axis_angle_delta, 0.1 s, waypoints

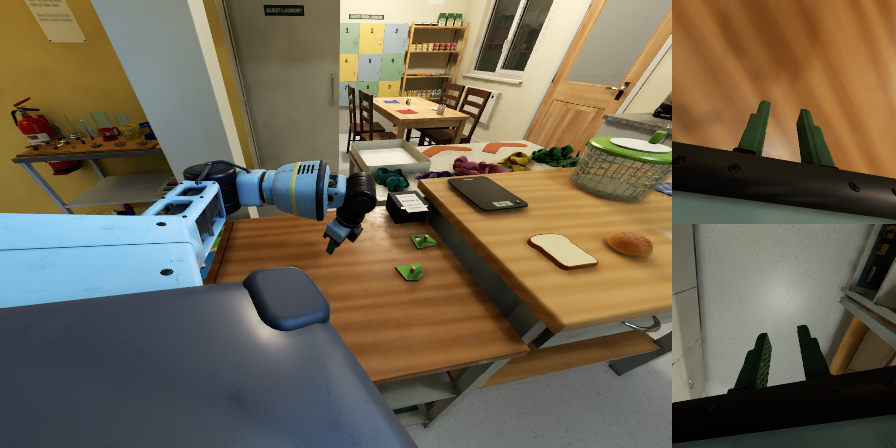R 385 -365 241, 0 0 -100, 0 100 0, 30. L 427 462 70, -12 32 -94, 93 37 0, 30. Base. Head 56 38. Camera 166 71 514, 45 65 -61, 83 -56 0

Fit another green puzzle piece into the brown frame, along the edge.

right position: 0.0 0.1 0.0; rotation: 0.51 0.85 0.13 0.2
left position: 4.5 -4.7 0.0; rotation: 0.15 -0.32 -0.93 0.3
base: 0.0 0.0 0.0
head: -0.9 0.2
